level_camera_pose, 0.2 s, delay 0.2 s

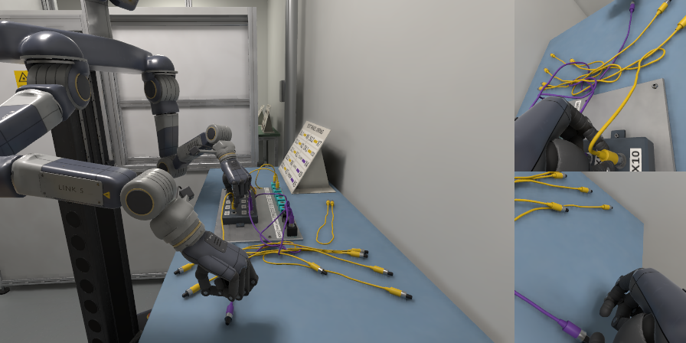R -58 355 435, 0 100 0, 100 0 -3, 9, tips 17 29 107, 18 64 108, 7 43 74, -10 40 66, -21 39 59. L -78 335 850, 2 100 1, -55 0 84, 1, tips 15 -35 123, 17 -57 125, 7 -45 62, -10 -42 56, -22 -42 51. Base. Camera 405, 0 26 96, 100 1 0
R485589359500600500600500497009t500500500i500500500m500500500r500500500l500500500 L481584462502600501445500584001t500500500i500500500m500500500r500500500l500500500 B500500500

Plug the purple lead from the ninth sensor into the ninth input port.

Rm500500499l500501500 L480584463506600504445500584000t505477491i504523489r500499500l501500500
